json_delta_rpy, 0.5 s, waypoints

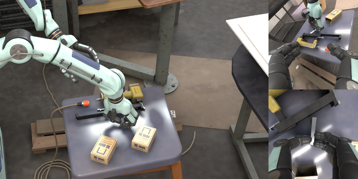R 803 -270 496, 20 11 -97, 81 -58 10, 4, tips 0 -16 159, 15 11 160, -15 11 160. L 692 -55 629, 50 -64 -58, -86 -37 -34, 91, tips 0 58 177, 15 -56 178, -15 -56 178. Camera 450 -1473 1852, 23 70 -68, 96 -28 4

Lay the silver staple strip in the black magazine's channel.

{"right": {"position": {"x": 2.0, "y": 3.5, "z": 0.4}, "rotation": {"roll": 1.9, "pitch": 1.3, "yaw": -0.5}, "grip": 0.00, "thumb": {"thumb_x": 0.0, "thumb_y": 2.9, "thumb_z": -1.5}, "index": {"index_x": 0.0, "index_y": -1.2, "index_z": -0.4}, "middle": {"middle_x": 0.0, "middle_y": -2.7, "middle_z": -1.1}}, "left": {"position": {"x": 0.1, "y": -0.1, "z": -0.1}, "grip": 0.59, "thumb": {"thumb_x": 0.0, "thumb_y": -0.3, "thumb_z": 0.0}, "index": {"index_x": 0.0, "index_y": -0.3, "index_z": -0.2}, "middle": {"middle_x": 0.0, "middle_y": -0.7, "middle_z": 0.5}}}
